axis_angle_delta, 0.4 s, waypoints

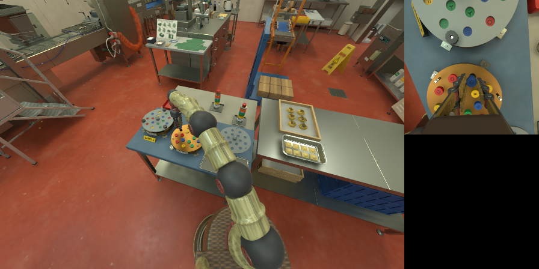R 770 352 967, 1 0 -100, 87 -50 1, 26. Camera 57 195 1764, 61 -2 -79, -2 -100 0

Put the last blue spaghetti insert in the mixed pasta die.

position: 0.3 -0.3 -2.0; rotation: 0.82 -0.41 -0.41 0.4; gripper: 1.7
